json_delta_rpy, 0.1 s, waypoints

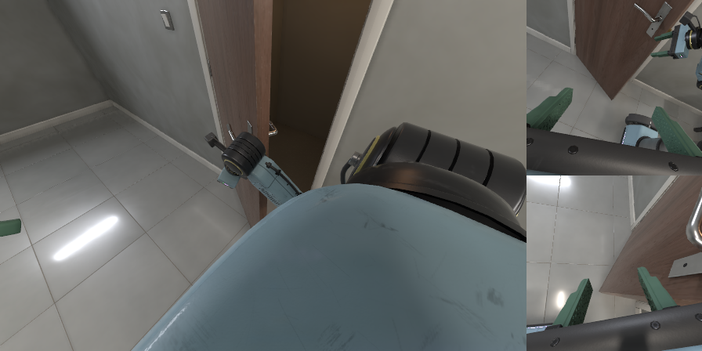R 386 -303 981, 56 -23 -80, 17 -91 38, 64. L 489 84 1141, 7 -75 -66, -97 -19 11, 110. Camera 70 -63 1383, 42 -53 -74, -79 -61 0

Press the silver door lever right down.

{"right": {"position": {"x": 18.4, "y": -6.9, "z": 31.9}, "rotation": {"roll": -11.2, "pitch": -3.2, "yaw": -7.2}}, "left": {"position": {"x": 0.1, "y": 0.1, "z": 0.3}}}
